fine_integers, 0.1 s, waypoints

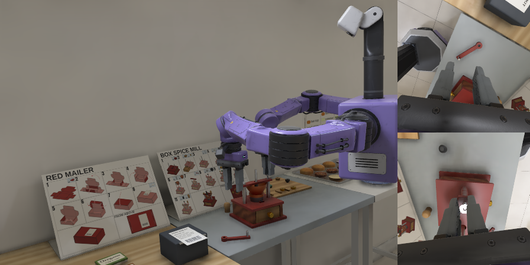R 433 11 178, 0 0 -100, -97 25 0, 16. L 430 316 204, -1 -2 -100, 99 -11 0, 34. Base. Camera -137 1360 568, 55 -82 -15, -84 -54 -7
43295,1135,17797,19200,-24844,14,1572,43022,31554,20355,23370,20848,-242,3376,0,0,0

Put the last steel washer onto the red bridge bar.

43234,1100,17504,19228,-24868,-42,0,43058,31609,20326,23376,20845,-258,3376,-1,0,0
